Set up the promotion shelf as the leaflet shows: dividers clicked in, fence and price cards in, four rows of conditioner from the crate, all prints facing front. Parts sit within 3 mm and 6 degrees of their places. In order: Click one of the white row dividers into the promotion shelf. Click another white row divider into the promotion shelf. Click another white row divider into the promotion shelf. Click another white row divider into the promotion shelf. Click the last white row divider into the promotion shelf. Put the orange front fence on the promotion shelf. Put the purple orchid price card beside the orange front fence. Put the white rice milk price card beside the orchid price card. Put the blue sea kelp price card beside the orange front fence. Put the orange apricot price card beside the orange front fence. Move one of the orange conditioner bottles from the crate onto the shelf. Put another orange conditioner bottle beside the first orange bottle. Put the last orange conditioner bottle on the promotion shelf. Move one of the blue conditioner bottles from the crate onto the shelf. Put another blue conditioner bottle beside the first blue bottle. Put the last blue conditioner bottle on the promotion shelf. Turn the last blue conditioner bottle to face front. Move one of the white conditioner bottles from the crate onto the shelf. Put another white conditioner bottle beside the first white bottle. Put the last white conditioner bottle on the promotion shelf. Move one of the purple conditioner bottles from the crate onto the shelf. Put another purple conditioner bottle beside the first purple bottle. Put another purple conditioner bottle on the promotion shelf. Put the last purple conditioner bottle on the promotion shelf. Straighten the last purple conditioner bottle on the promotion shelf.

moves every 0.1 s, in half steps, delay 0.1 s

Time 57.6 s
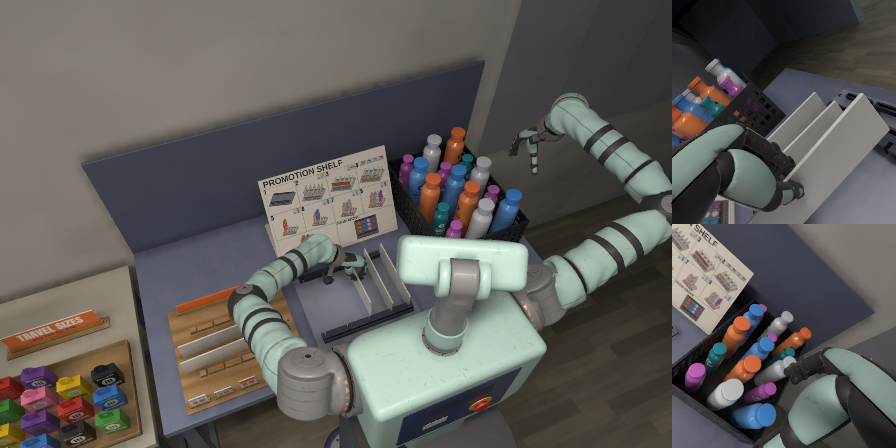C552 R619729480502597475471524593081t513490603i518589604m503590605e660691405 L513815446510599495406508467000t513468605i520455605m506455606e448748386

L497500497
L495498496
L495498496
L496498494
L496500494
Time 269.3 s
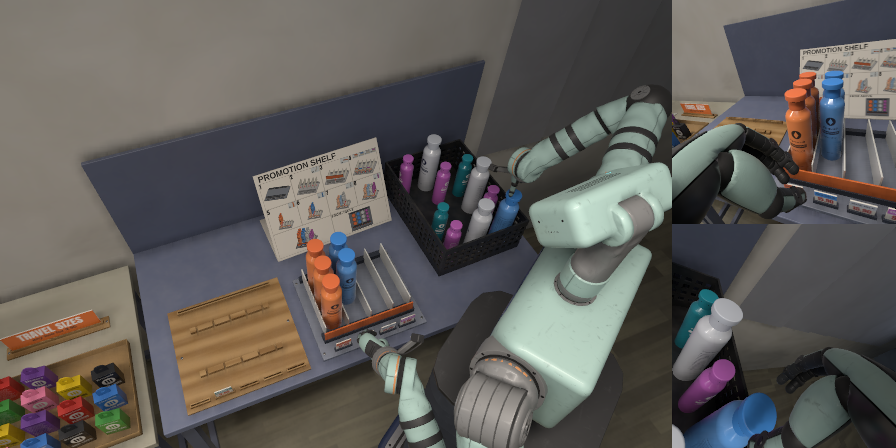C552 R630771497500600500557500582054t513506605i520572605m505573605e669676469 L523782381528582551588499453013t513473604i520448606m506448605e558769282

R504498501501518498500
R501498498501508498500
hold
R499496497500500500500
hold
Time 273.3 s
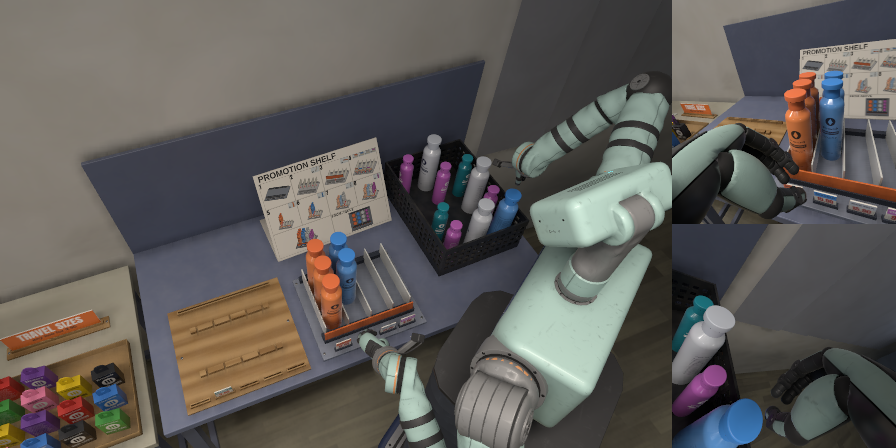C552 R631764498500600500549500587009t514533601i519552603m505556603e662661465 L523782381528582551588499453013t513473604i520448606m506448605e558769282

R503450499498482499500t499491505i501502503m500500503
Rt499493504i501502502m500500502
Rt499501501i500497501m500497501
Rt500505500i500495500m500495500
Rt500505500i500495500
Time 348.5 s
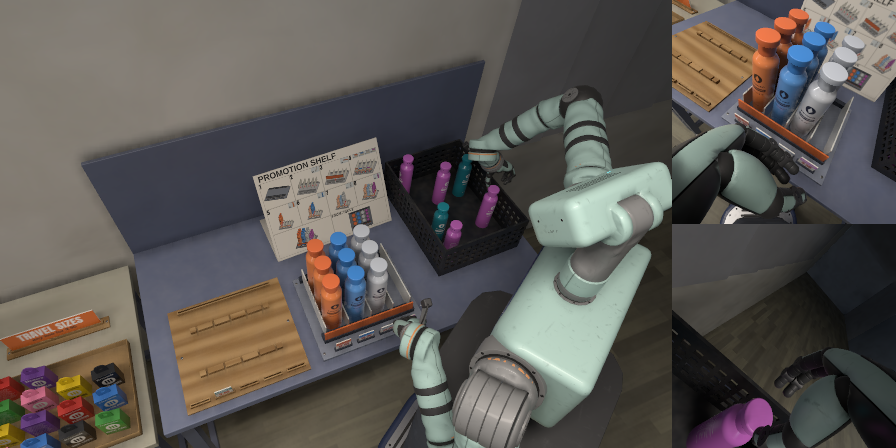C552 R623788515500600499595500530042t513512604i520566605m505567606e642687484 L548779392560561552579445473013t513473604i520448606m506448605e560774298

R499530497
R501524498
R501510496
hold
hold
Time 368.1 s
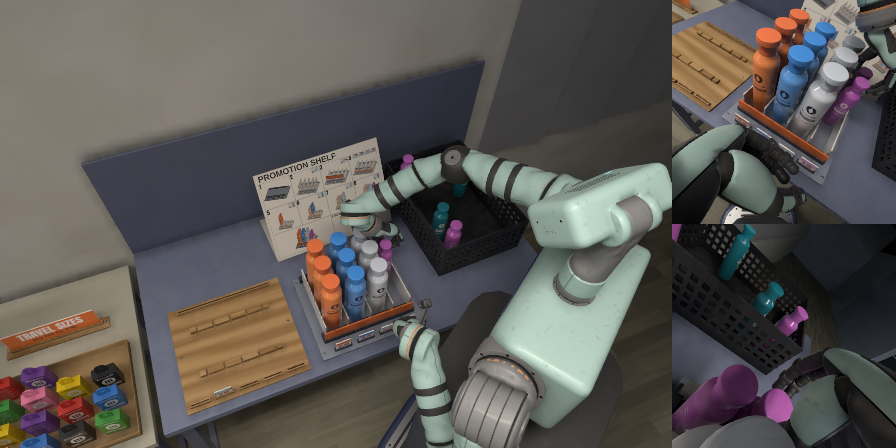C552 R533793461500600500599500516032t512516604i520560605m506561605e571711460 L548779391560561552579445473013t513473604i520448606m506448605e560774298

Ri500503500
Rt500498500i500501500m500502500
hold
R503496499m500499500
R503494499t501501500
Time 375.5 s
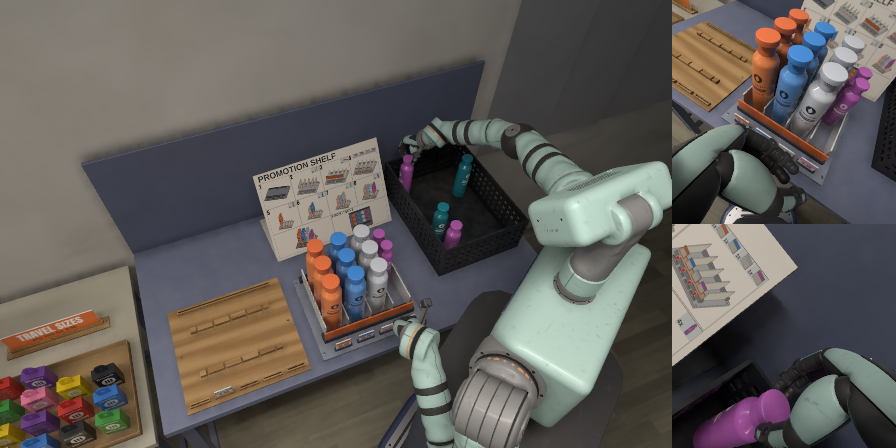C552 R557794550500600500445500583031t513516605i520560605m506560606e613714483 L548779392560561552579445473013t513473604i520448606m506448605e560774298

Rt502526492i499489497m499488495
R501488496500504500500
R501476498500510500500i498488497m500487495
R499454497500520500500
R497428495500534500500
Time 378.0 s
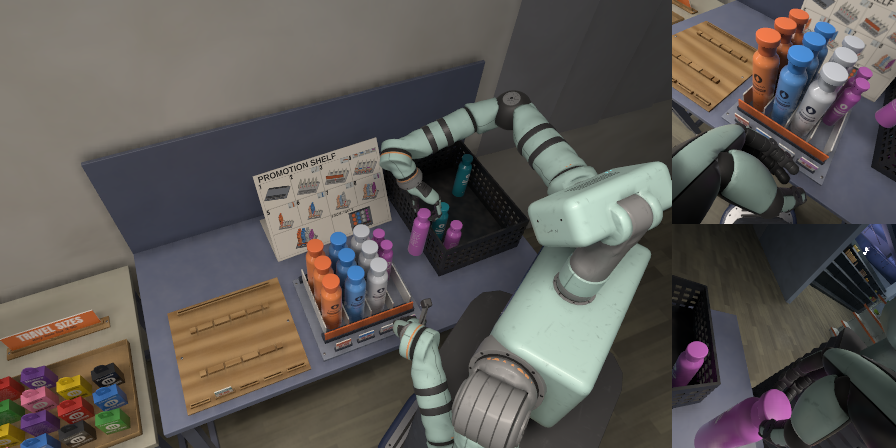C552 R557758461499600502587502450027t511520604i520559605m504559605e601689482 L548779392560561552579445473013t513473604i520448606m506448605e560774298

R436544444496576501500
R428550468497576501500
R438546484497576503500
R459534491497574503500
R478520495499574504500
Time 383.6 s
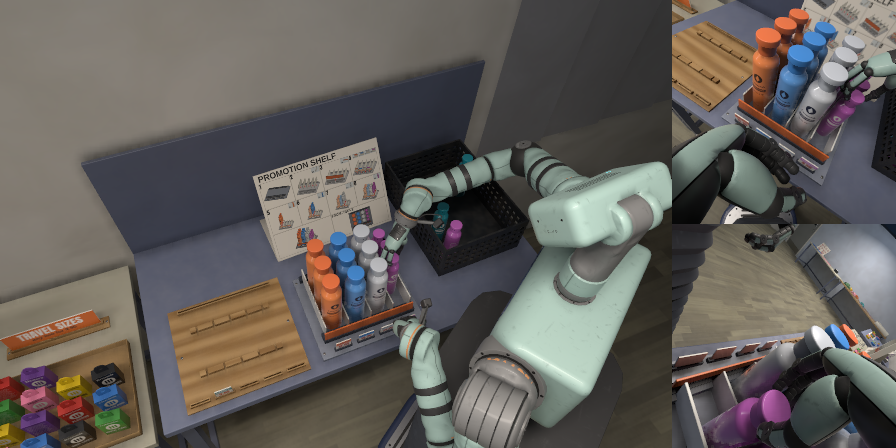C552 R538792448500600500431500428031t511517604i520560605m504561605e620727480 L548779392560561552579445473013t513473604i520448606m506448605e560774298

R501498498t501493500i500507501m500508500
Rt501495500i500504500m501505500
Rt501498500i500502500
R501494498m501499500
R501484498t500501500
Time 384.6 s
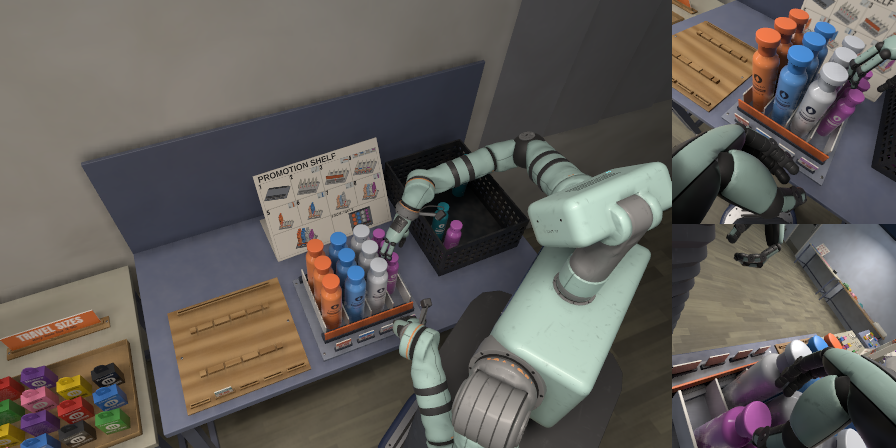C552 R538782448500600500431500428042t513512604i520567605m506567605e621720483 L548779392560561552579445473013t513473604i520448606m506448605e560774298

R545454525
R562478537500498500500
R581492547
R595496556498496499500
R602498560498494499500
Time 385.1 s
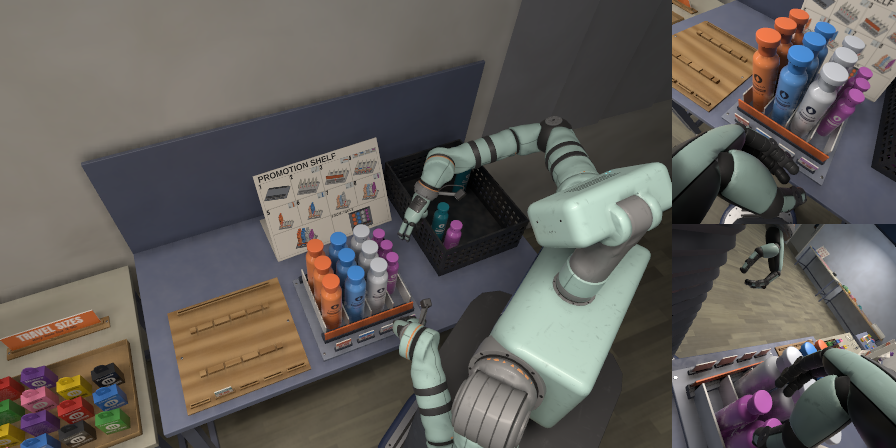C552 R552771457500600500431500427042t513512604i520567605m506567605e637710485 L548779392560561552579445473013t513473604i520448606m506448605e560774299

R602498560501494498500
R597498557501494498500
R588500554501494498500
R572512544501494498500
R555528532501494498500
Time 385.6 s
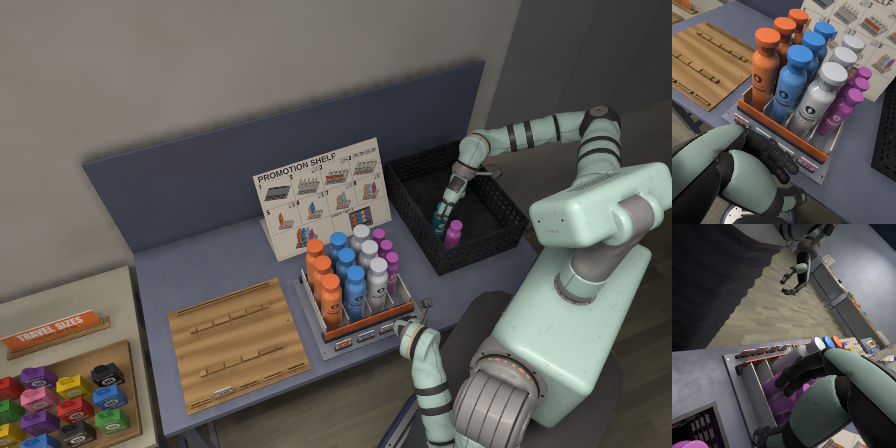C552 R580772474499600500435500424042t513512604i520567605m506567605e657699480 L549779392560561552579445473013t513473604i520448606m506448605e560774298

R532546519501494498500
R514556509
R506544502500498500500
R501524498500498500500
hold
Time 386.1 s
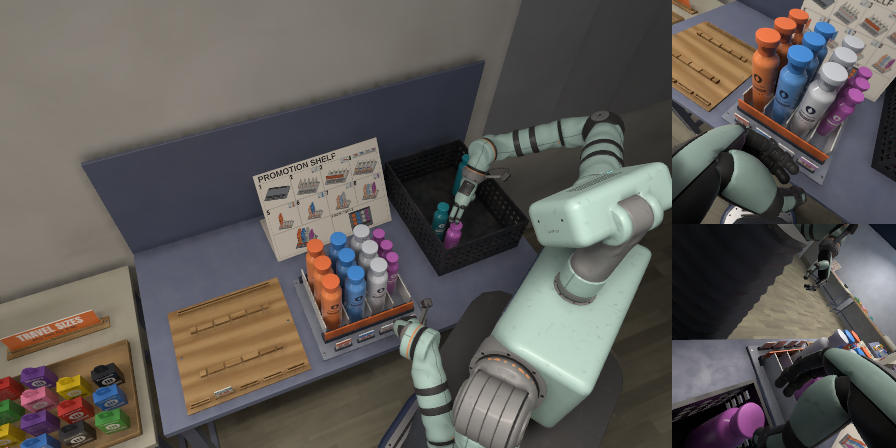C552 R588783479500600500438500421042t513512604i520567605m506567605e659703479 L549779392560561552579445473013t513473604i520448606m506448605e560774298

hold
R501496498
hold
R501498498
R500506500
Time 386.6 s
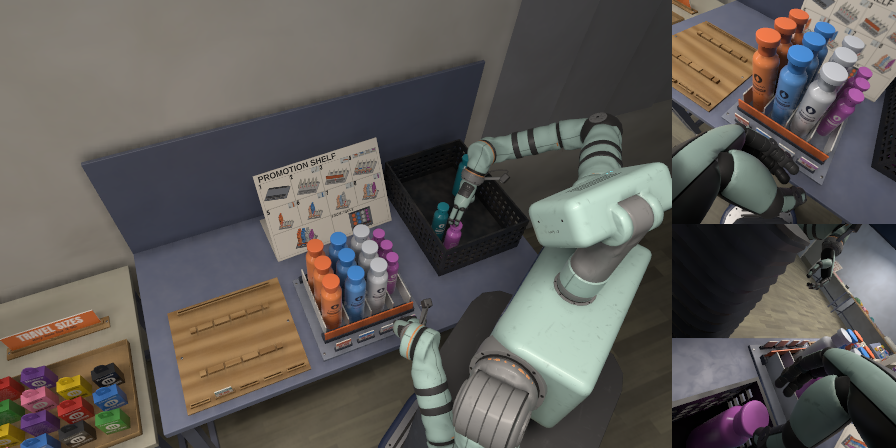C552 R588785479500600500439500421042t513512604i520567605m506567605e659704479 L548779392560561552579445473013t513473604i520448606m506448605e560774298

R500514500
R498524499
R499534497
R501532498
R501522498
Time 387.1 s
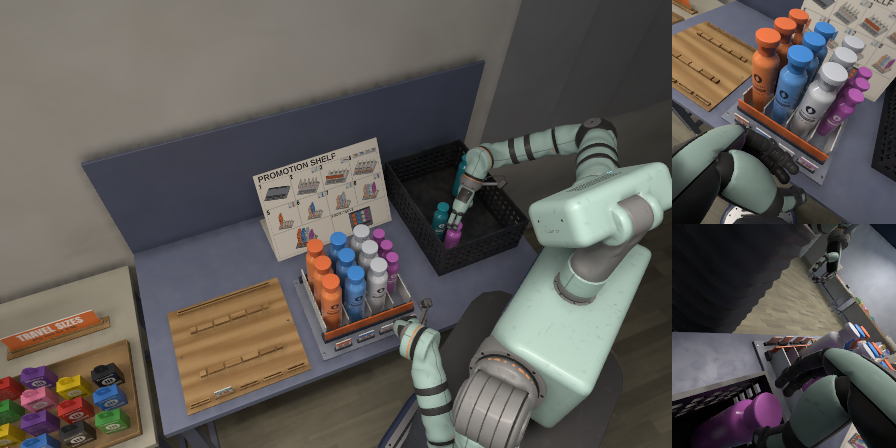C552 R588792479500600499439499421042t513512604i520567605m506567605e657708480 L548779392560561552579445473013t513473604i520448606m506448605e560774298

R499510497
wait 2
R501496498
Rt500503500i500497500m500497500
Rt500505500i500495500m500495500
Rm500495500
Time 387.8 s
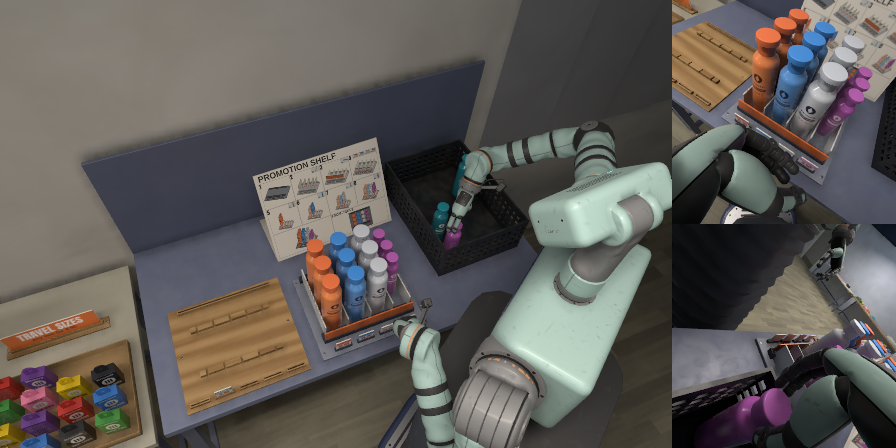C552 R588794479500600500439500421042t513512604i520566605m506566605e657710479 L548779392560561552579445473013t513473604i520448606m506448605e560774298

Rt500505500i500495500m500495500
Rt500504500i500495500m500495500
Rt500504500i500495500m500495500
Rt500499500i500498500m500500499
Rt501509498i499497499m500496498
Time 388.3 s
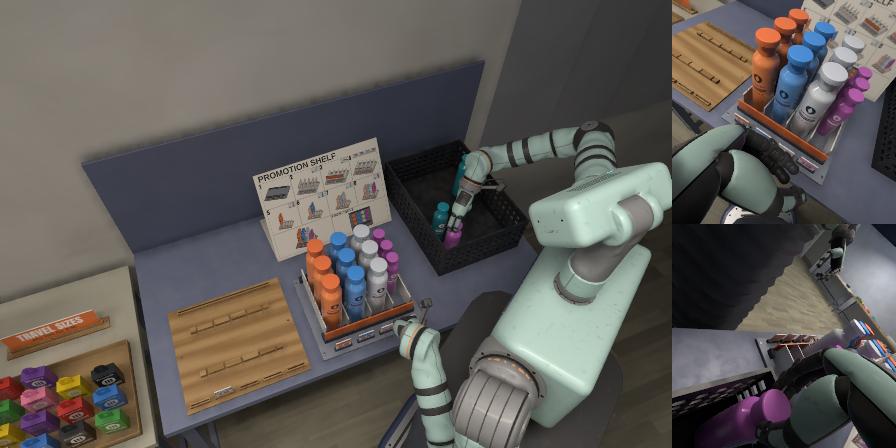C552 R588794479500600500439500421030t513517605i520559605m506560606e657710479 L548779392560561552579445473013t513473604i520448606m506448605e560774298

Rt501519495i499493498m499492497
Rt502526492i499489497m499488496
R499496497t502524493i499489497
R499484497i499488497m500488496
R499468497i498488497
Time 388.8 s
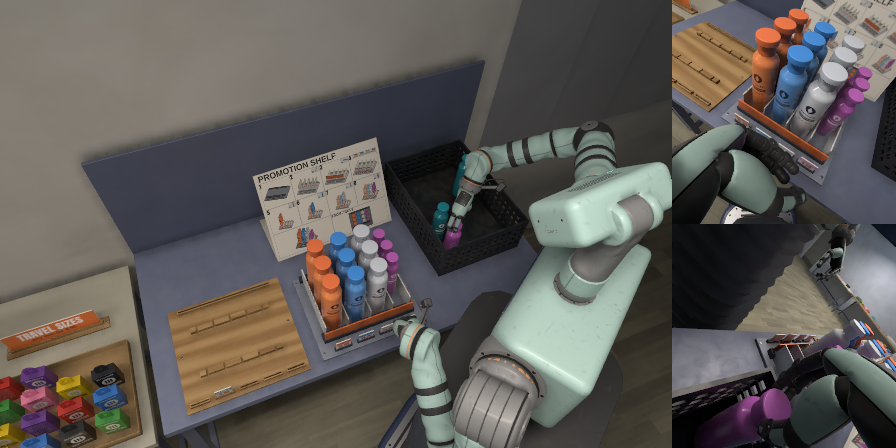C552 R588794479500600500439500421027t513520604i520559605m505559605e657710479 L548779392560561552579445473013t513473604i520448606m506448605e560774298

R499442497500494500500
R501416498500486500500m500488496
R501396496501474498500
R499386496501462498500
R494388492500448500500
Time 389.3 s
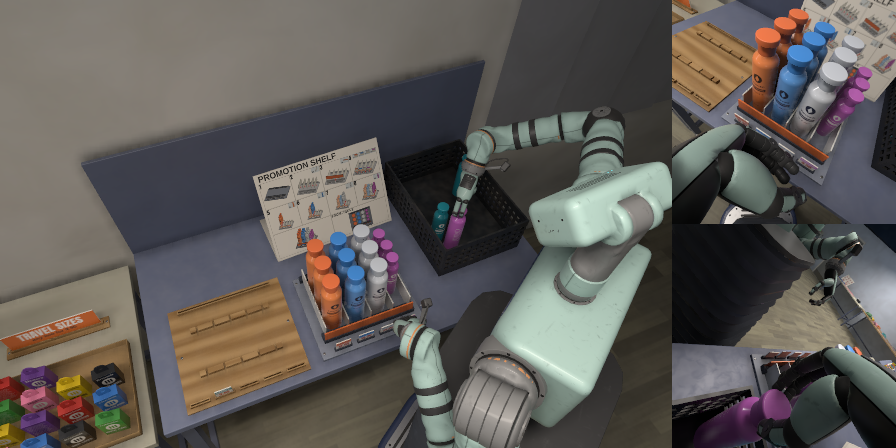C552 R588773479500600501451501413027t513519604i520558605m505559605e658700480 L549779392560561552579445473013t513473604i520448606m506448605e560774298

R489400482498438499500
R478424464498434499500
R464448442498432499500
R450472421499430497500
R440488405501430498500
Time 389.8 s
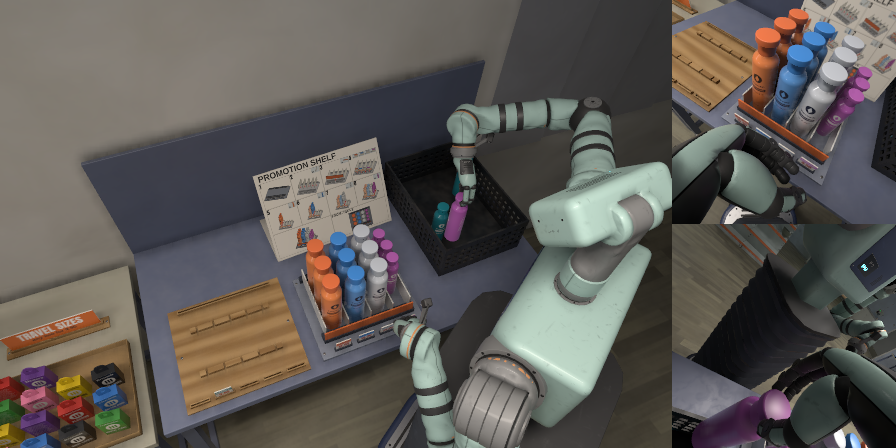C552 R582753470500600500510500400027t513519604i520558605m505559605e649695483 L549779392560561552579445473013t513473604i520448606m506448605e560774298

R436494397500430500500
R434498399500432500500
R428510410500432500500
R422522424498432499500
R415540445499432502500
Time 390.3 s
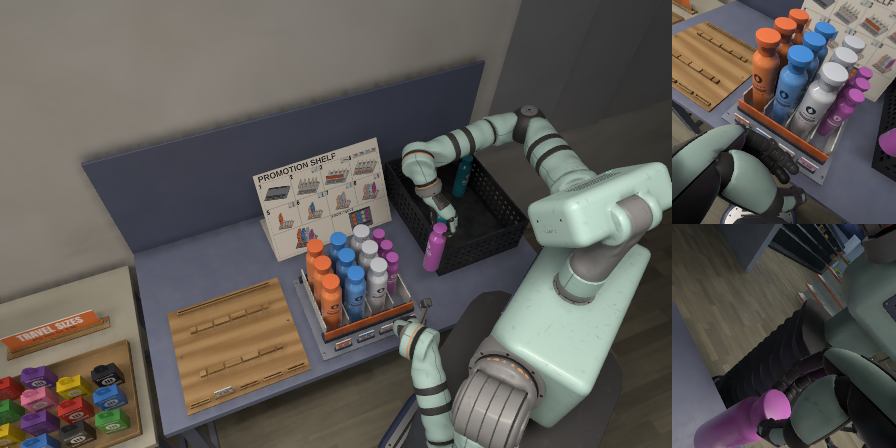C552 R563755444501600500570500429027t513519604i520558605m505559605e615703485 L548779392560561552579445473013t513473604i520448606m506448605e560774299

R413554463499432502500
R426558480499432502500
R446554491501432503500
R472540497501432504500
R491524501501432504500
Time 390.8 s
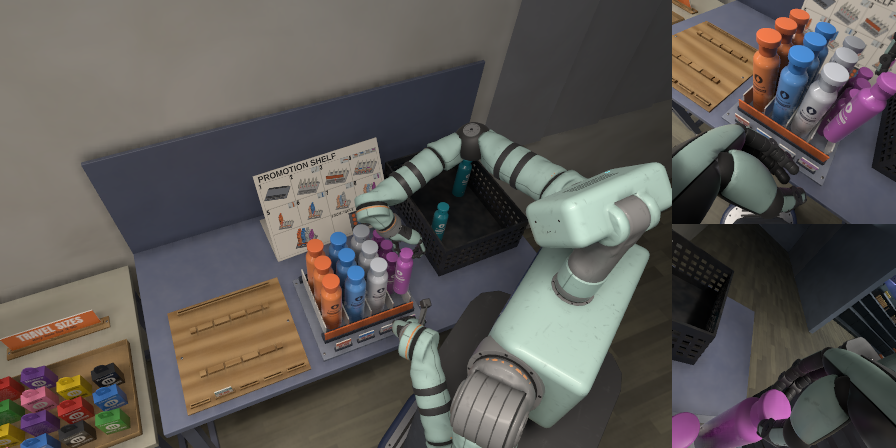C552 R543771437501600500599499488027t513519604i520558605m505559605e580703470 L548779391560561552579445473013t513473604i520448606m506448605e560774299

R499510502501432503500
R502500501500432500500
R503496499500434500500
R501496498499438502500
R500496500499446502500
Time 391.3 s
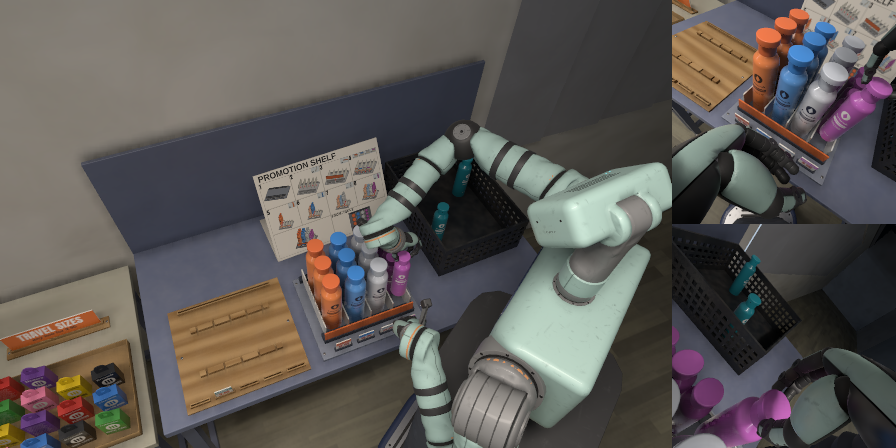C552 R543773437500600500586500551027t513519604i520558605m505559605e572695463 L548779391560561552579445473013t513473604i520448606m506448605e560774298

R503496499500456500500
R503494499502470501500
R503494499502484501500
R503496499500494500500
hold
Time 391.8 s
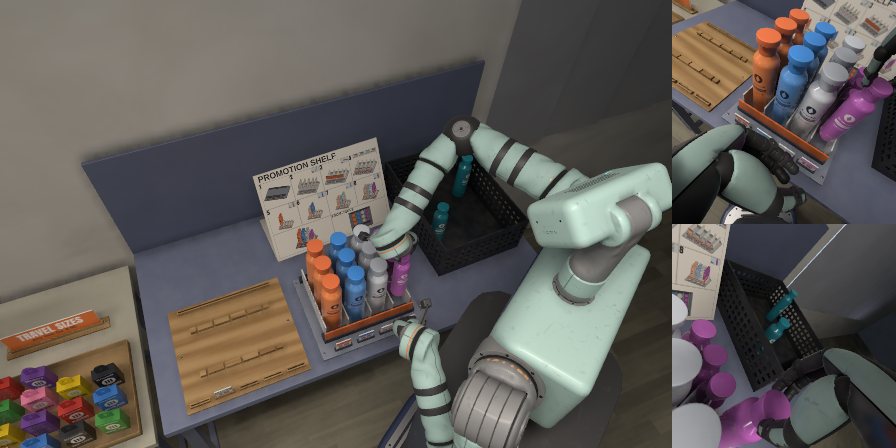C552 R543773437500600500566500575027t513519604i520558605m505559605e570689461 L548779391560561552579445473013t513473604i520448606m506448605e560774298

R503496499500500500500
hold
hold
hold
R502498501
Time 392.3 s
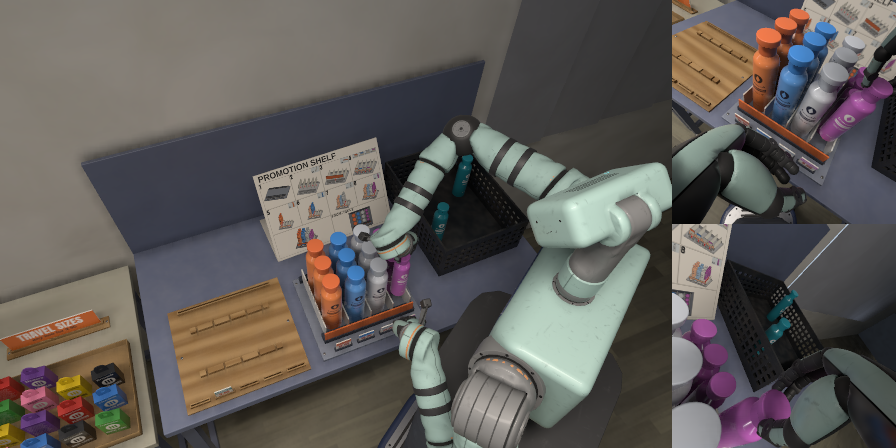C552 R543773437500600500566500575027t513519604i520558605m505559605e570689461 L548779391560561552579445473013t513473604i520448606m506448605e560774298

R502504501
R501516503500498500500
R501530504
R498542506
R498548506e500546500
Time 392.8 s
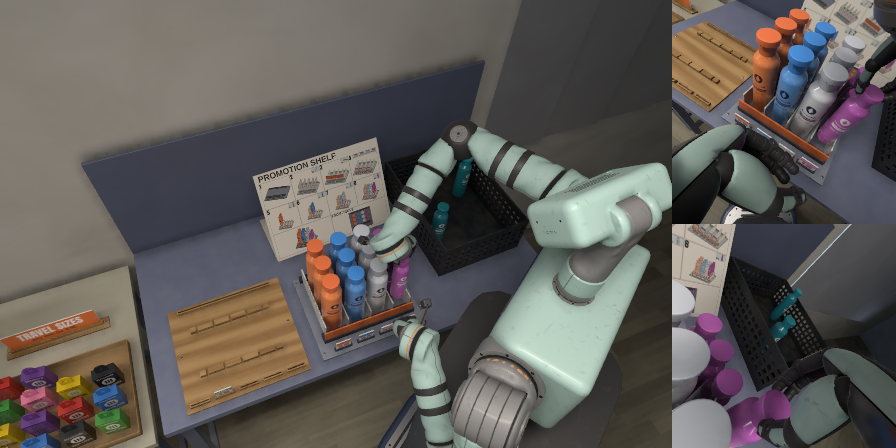C552 R542779438500600500565500576027t513519604i520558605m505559605e570692461 L548779391560561552579445473013t513473604i520448606m506448605e560774298

R501548503e501546498
R502544501
R503532499
R503522497
R503512499
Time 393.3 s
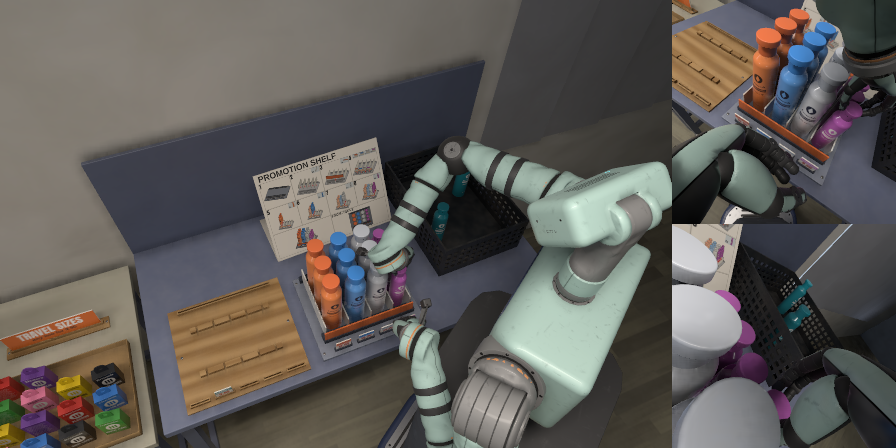C552 R542792439500600500565500576027t513519604i520558605m505559605e569703459 L548779391560561552579445473013t513473604i520448606m506448605e560774298

R503504499
R503502499
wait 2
R502502501t501512497i499494498m500494498
Rt499500500i500499500m500499500
Rt500499500i500501500m500501500
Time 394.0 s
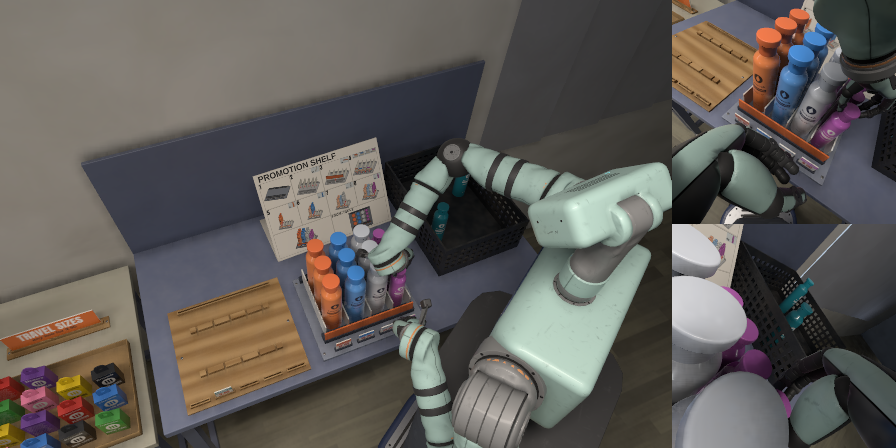C552 R542793439500600500565500576028t513518604i520558605m505559605e569705459 L548779391560561552579445473013t513473604i520448606m506448605e560774298

R503502499t500499500i500502500m500502500
Rt500499500i500503500m500503500
Rt500498500i500503500m500503500
Rt500497500i500504500m500504500
Ri500502500m500502500
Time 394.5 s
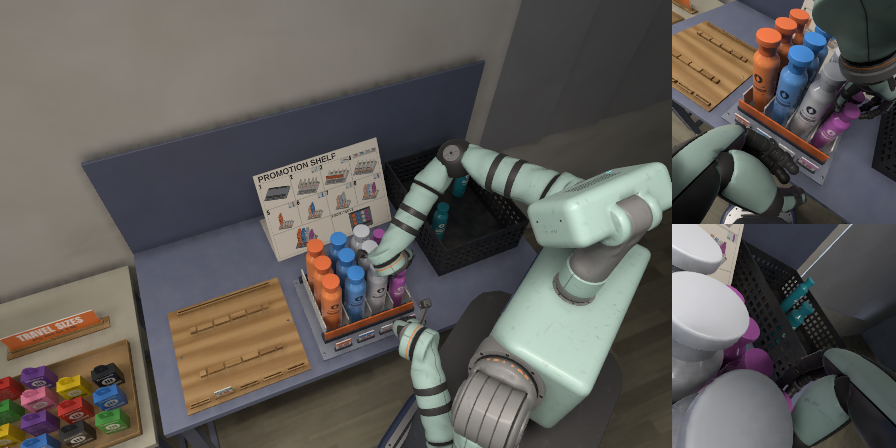C552 R542794439500600500565500576034t512515605i520562605m505562605e569705459 L548779391560561552579445473013t513473604i520448606m506448605e560774298

hold
hold
Rt500501500
R503494499
R503492499i500501500
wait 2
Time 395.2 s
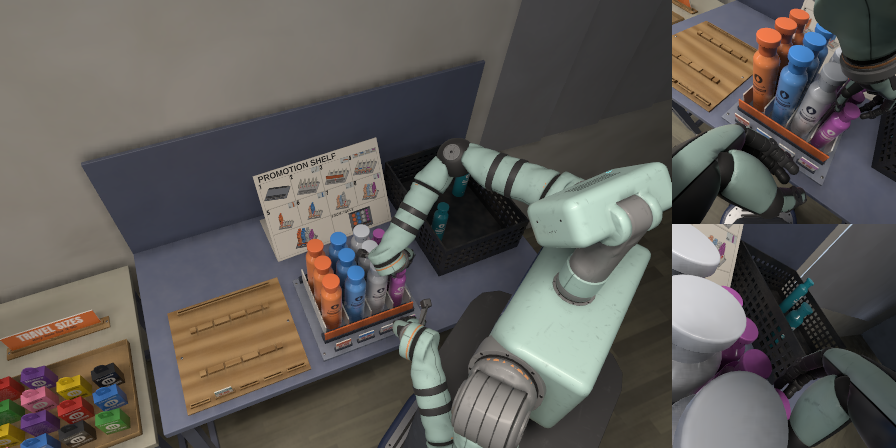C552 R542793439500600500565500576037t513514604i520564605m505564605e569705459 L548779391560561552579445473013t513473604i520448606m506448605e560774298

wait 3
R502498501
hold
hold
R502484501
R503468499
R503446499
R502424501
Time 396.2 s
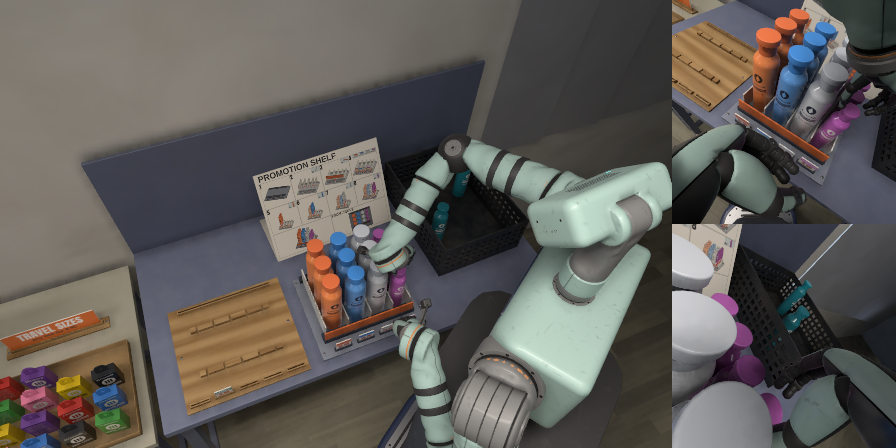C552 R542788439500600500565500576038t513514604i520565605m505564605e569702460 L548779391560561552579445473013t513473604i520448606m506448605e560774298

R501414503
R503412509
R506418527
R508430547
R510454573
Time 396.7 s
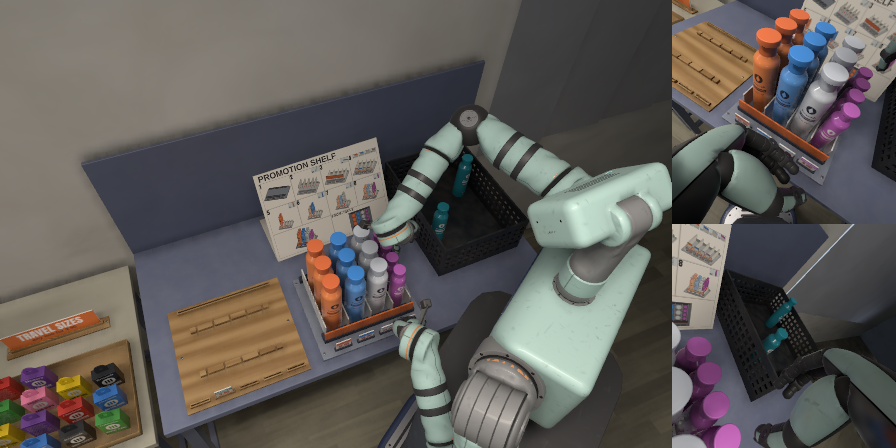C552 R543766444499600500565500576038t513514604i520565605m505564605e573684464 L548779391560560552579445472013t513473604i520448606m506448605e560774298

R514478595e553480538
R516490606
R517496609
R515496597
R512498580
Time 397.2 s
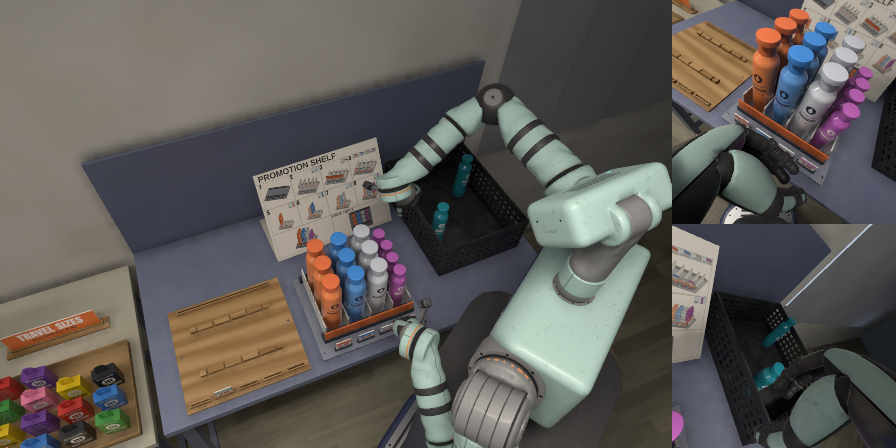C552 R546762471500600499565501576038t513514604i520565605m505564605e587677473 L548779392560561552579445473013t513473604i520448606m506448605e560774298

R509498556
R507496532
R502496513
hold
R501498498
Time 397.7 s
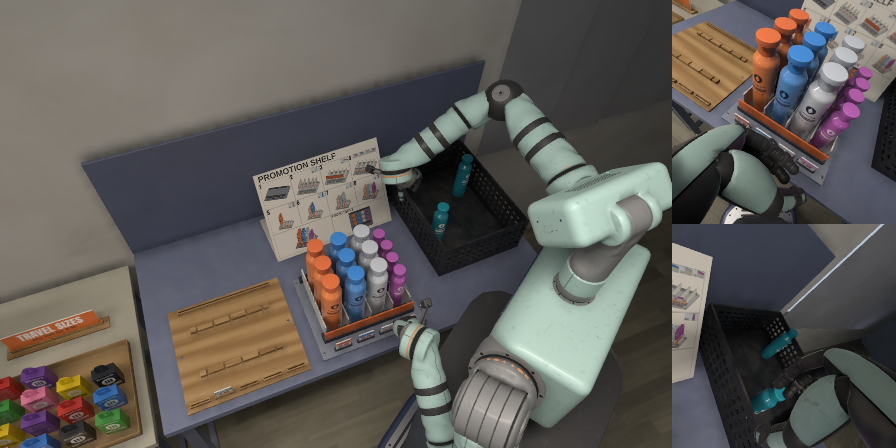C552 R548762483500600500565500576038t513514604i520565605m505564605e593677476 L548779392560561552579445473013t513473604i520448606m506448605e560774298

hold
R501498496t500499500m500501500
R500498487500506500500
R498502474500514500500
R496506454500526500500
R492512434500540500500
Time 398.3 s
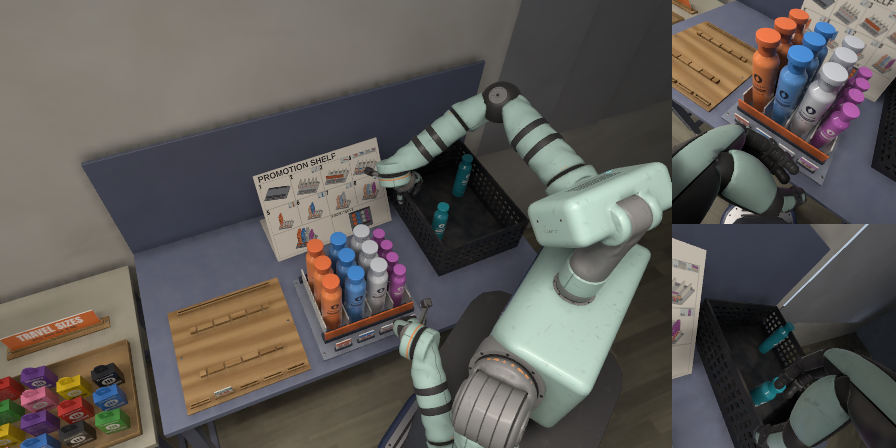C552 R547762480500600500569500572039t512514604i520565605m505565605e591678475 L548779392560561552579445473013t513473604i520448606m506448605e560774298

R489518410500554500500
R488520395500564500500
R487522391500570500500
R488524393498572499500
R491522411498572499500e493572496
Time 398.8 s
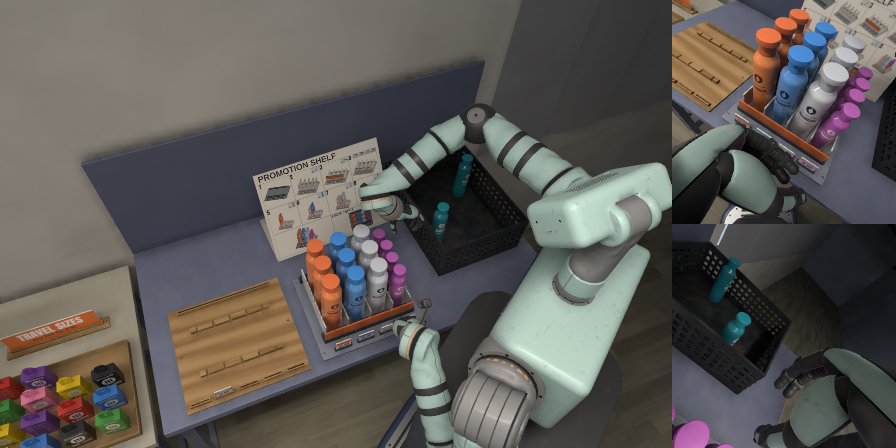C552 R544768455500600501596500527039t512514604i520565605m505565605e580689470 L548779391560561552579445473013t513473604i520448606m506448605e560774299

R494518433499574502500
R496514459499574502500
R500510479497572501500
R503504490497572501500
R501500496499574502500
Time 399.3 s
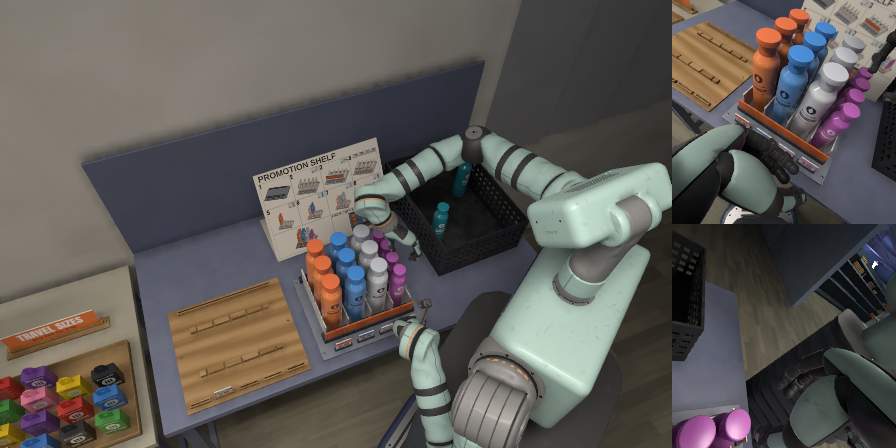C552 R542773439500600501588500453039t512514604i520565605m505565605e582706471 L548779391560561552579445473013t513473604i520448606m506448605e560774298

R502498501500574500500
R502498501498572499500
R502498501499572502500
R502498501499572502500
R503498499500570500500
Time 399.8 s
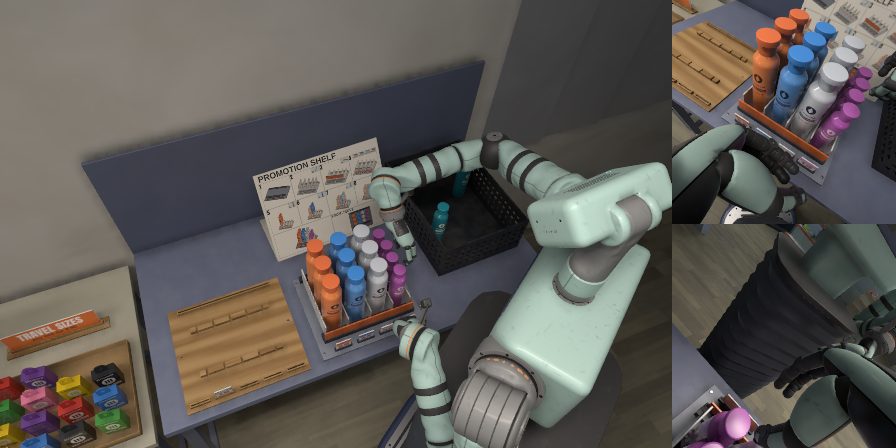C552 R542773439500600501536501407039t512514604i520565605m505565605e598717477 L548779392560561552579445473013t513473604i520448606m506448605e560774298

R503498499500568500500e561540505
R501498498499558502500
R501498498499546502500
R501498498500532500500
R501496498500518500500
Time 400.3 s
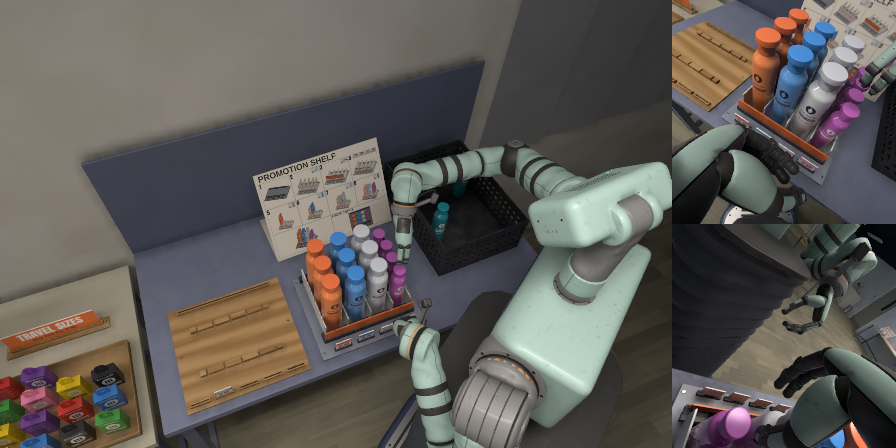C552 R542773439500600500482500402039t512514604i520565605m505565605e613726479 L548779392560561552579445473013t513473604i520448606m506448605e560774298

R501498498500508500500
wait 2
R501496496
hold
R501500498
R501508498
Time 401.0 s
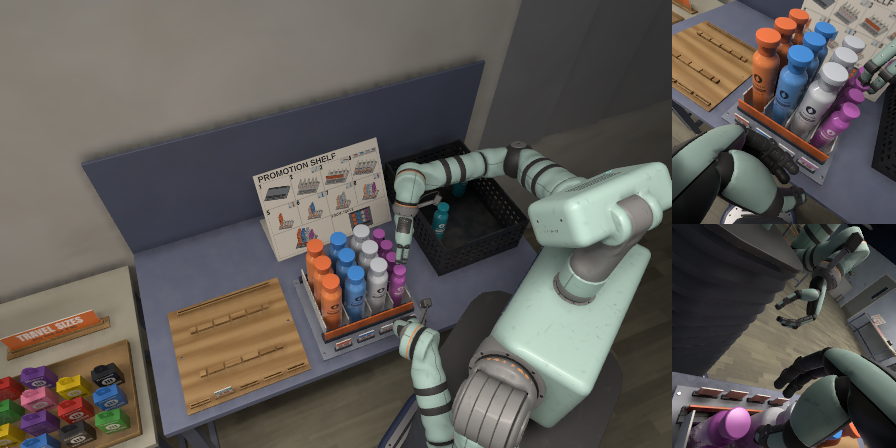C552 R542773439500600500476500403039t512514604i520565605m505565605e615727479 L548779392560561552579445473013t513473604i520448606m506448605e560774298

R499520497
R499532497
R501542498
R503550499
R501550498
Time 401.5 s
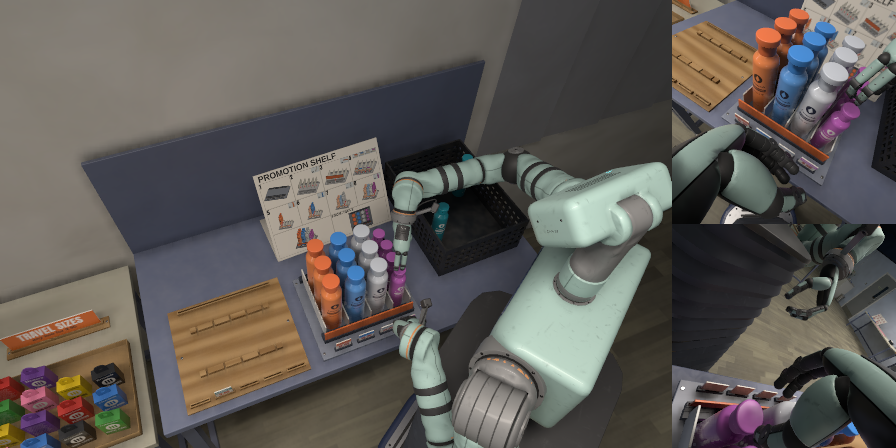C552 R542782439500600500477500403039t512514604i520565605m505565605e614730477 L548779392560561552579445473013t513473604i520448606m506448605e560774298

R501546498
R501534498
R503520497
R503508499
R501500498
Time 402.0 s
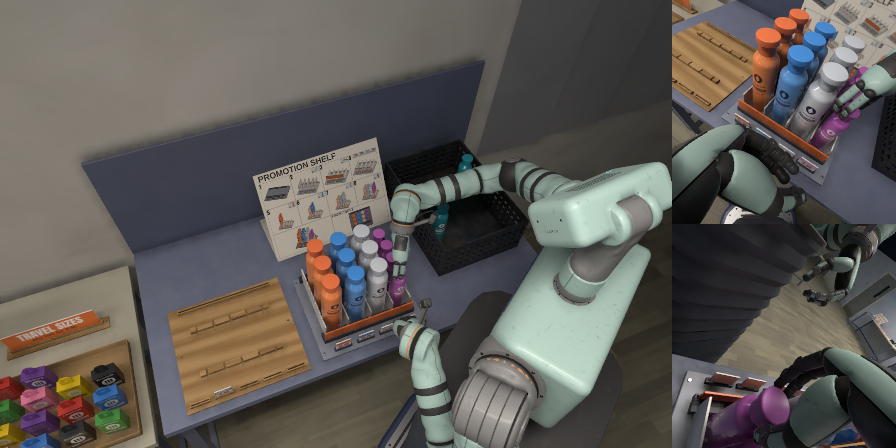C552 R542793439500600500477500403039t512514604i520565605m505565605e614736475 L548779392560561552579445473013t513473604i520448606m506448605e560774298

hold
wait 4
R499496497
hold
R501496496
hold
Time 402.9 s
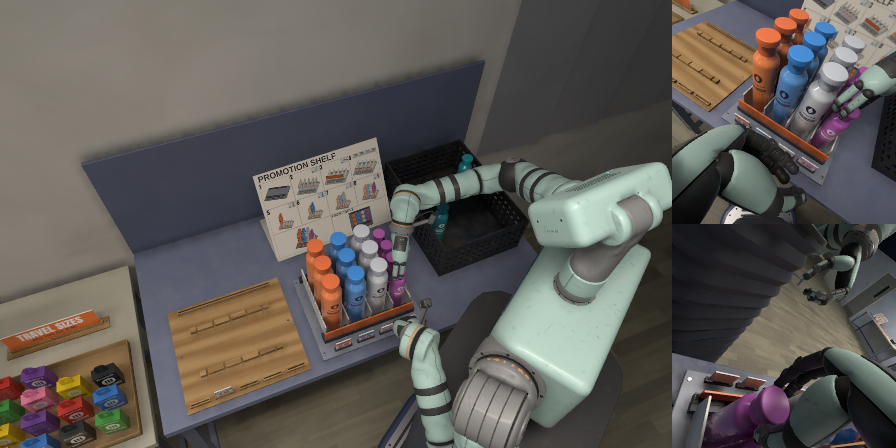C552 R541793439500600500477500403039t512514604i520565605m505565605e614736475 L548779392560561552579445473013t513473604i520448606m506448605e560774298

hold
Rt500505500i500495500m500495500
hold
Rt500505500m500495500
Rt500505500i500495500m500495500
Rt500499500i500501500m500495500
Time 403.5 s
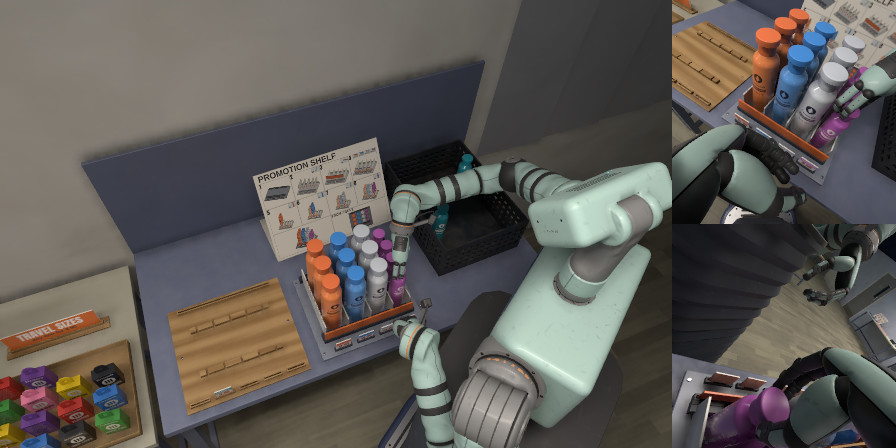C552 R542793439500600500476500403032t513517605i520561605m505561605e614736475 L548779392560561552579445473013t513473604i520448606m506448605e560774298

Rt500504499i499498499m500498499
Rt501514497i499494499m500495498
Rt502520495i499492498m500494497
Rt502518496
R501494498i499491498m500492497
R501490498
R501488498
R501488498500498500500t502519495i498489498m499491498
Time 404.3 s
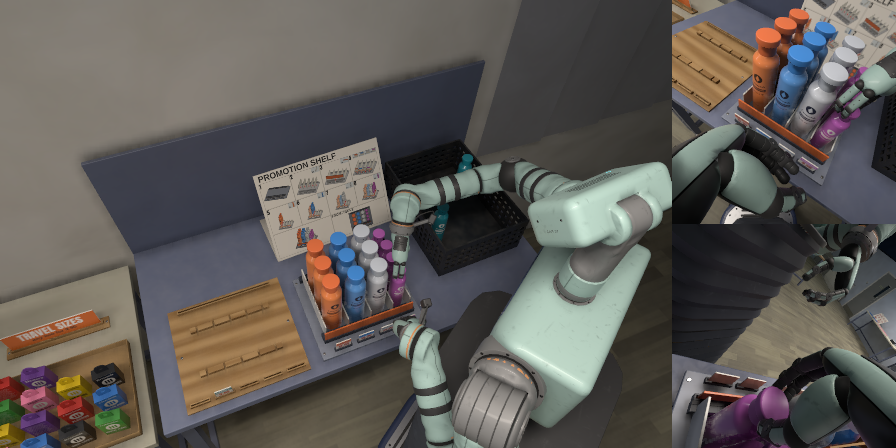C552 R542792439500600500477500403027t513519604i520560605m506559605e614736475 L548779392560561552579445473013t513473604i520448606m506448605e560774298

R503490499500496500500t502520494m499490497
R503494499500496500500t502523493i498488497
R501494498500496500500t502524492i499487497m500489496
hold
hold
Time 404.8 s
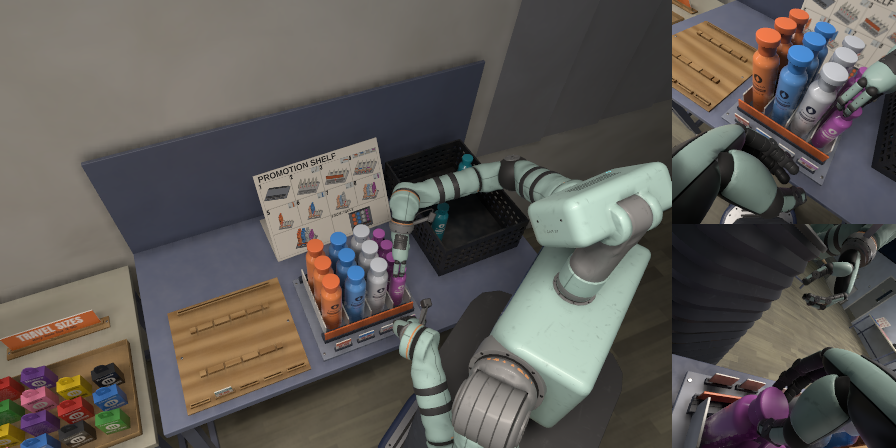C552 R542791439500600500480500402027t513520604i520560605m505558605e613735475 L548779392560561552579445473013t513473604i520448606m506448605e560774298

R501496496
hold
R502496494
hold
hold
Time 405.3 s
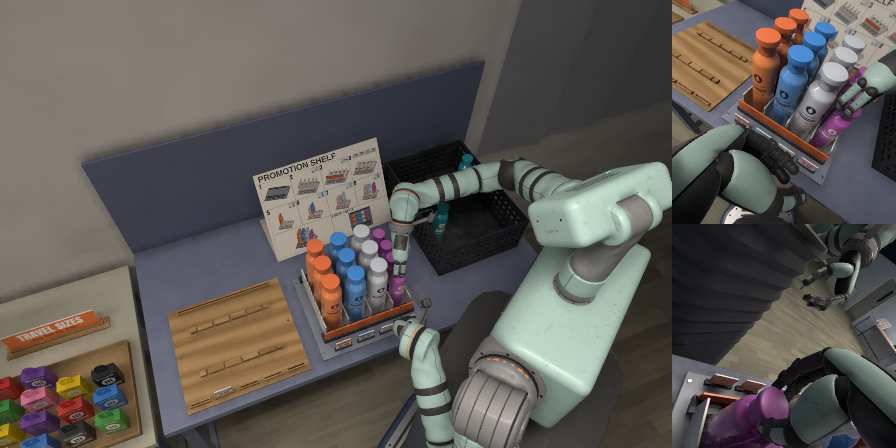C552 R542791438500600500480500402026t513520604i521560605m505558605e613735475 L548779392560561552579445473013t513473604i520448606m506448605e560774298

R501498496
R503502497
R503504499
R501504498
hold
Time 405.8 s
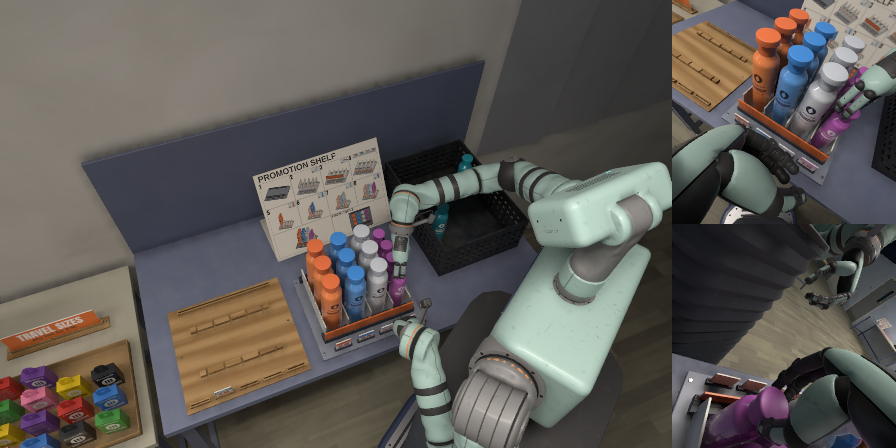C552 R542793438500600500480500402026t513520604i521560605m505558605e613735475 L548779392560561552579445473013t513473604i520448606m506448605e560774298

hold
R501500498t502518495i498490497m500492497
Rt501506499i499497499m500497499
Rt500499500i500501500m500501500
Rt500499500i500502500
Rt500499500i500502500m500502500
Rt500499500i500503500m500503500
Rt500495500i500505500m500506500
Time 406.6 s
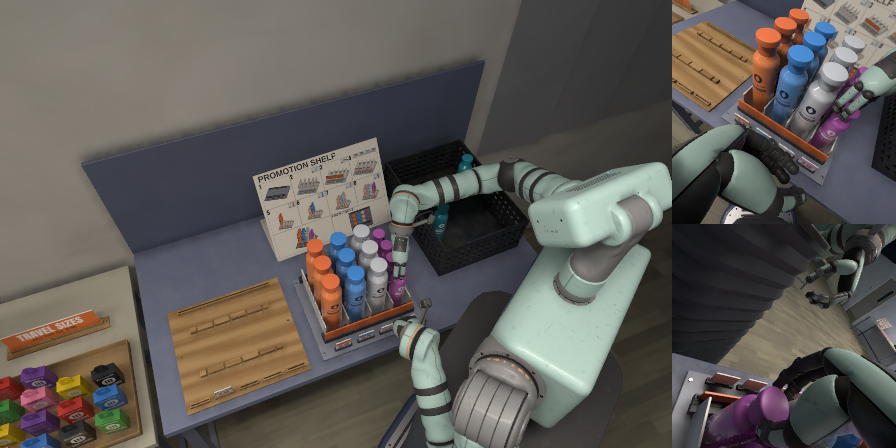C552 R542793438500600500480500402032t513517605i521562605m505560605e613735475 L548779392560561552579445473013t513473604i520448606m506448605e560774298

Ri500504500
Rt500497500i499501500m500503500
hold
hold
R503484497t500501500
R503468499
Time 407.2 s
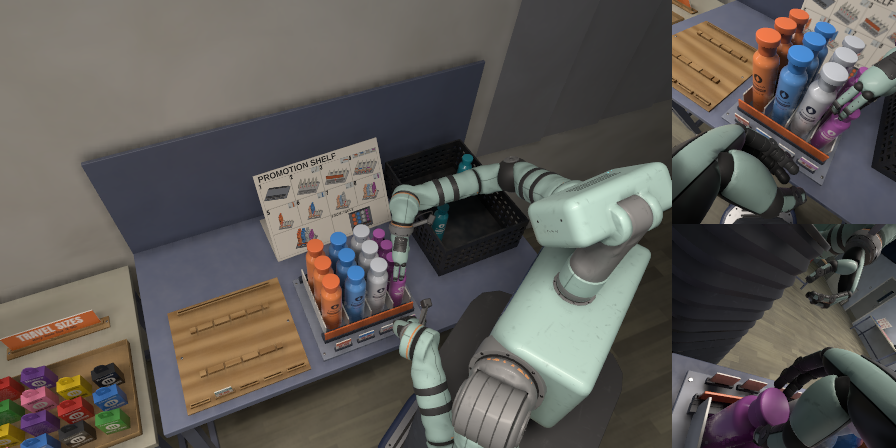C552 R542793438500600500480500402040t512513605i520565605m505565605e613736475 L548779392560561552579445473013t513473604i520448606m506448605e560774298

R499444502
R496426505
R493424517
R488432530
R486456536498506499500
